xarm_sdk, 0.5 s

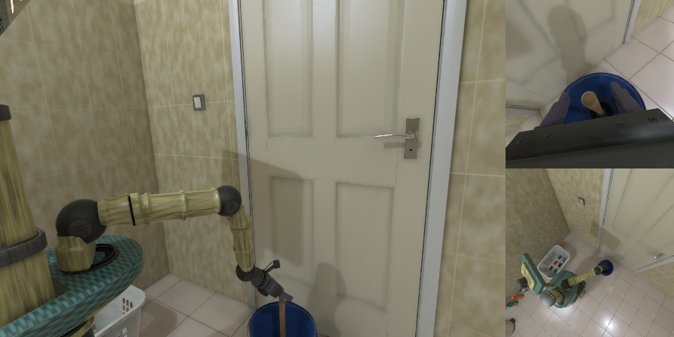R 623 -276 409, 63 -35 -69, -49 -87 -1, 75. Camera -251 -737 1143, 82 54 -21, 54 -84 -5
arm.set_servo_cartesian([623.3, -275.5, 409.0, -179.4, -46.3, -29.6])
arm.set_gripper_position(582)

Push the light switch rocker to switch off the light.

arm.set_servo_cartesian([622.8, -274.8, 465.4, -179.4, -46.3, -29.5])
